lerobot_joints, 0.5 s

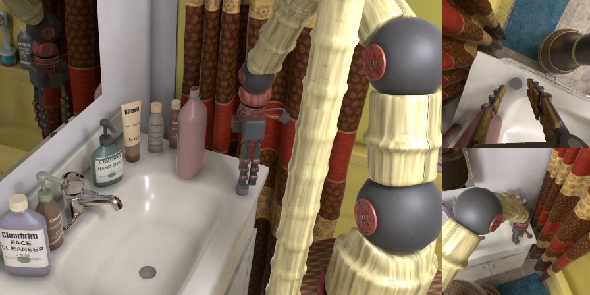R joints -7 19 41 88 0 32 -79, 575 69 70, 0 0 -100, -100 7 0, 54. Torso joints 282. Camera -502 430 901, 80 -22 -56, -21 -97 8
{"j1.pos": -7.2, "j2.pos": 19.4, "j3.pos": 40.8, "j4.pos": 87.8, "j5.pos": -0.1, "j6.pos": 31.6, "j7.pos": -78.7, "grip.pos": 41, "t1.pos": 281.6}

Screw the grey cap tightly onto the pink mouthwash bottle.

{"j1.pos": -7.5, "j2.pos": 23.0, "j3.pos": 42.2, "j4.pos": 86.1, "j5.pos": -0.1, "j6.pos": 28.4, "j7.pos": -78.4, "grip.pos": 41, "t1.pos": 281.6}
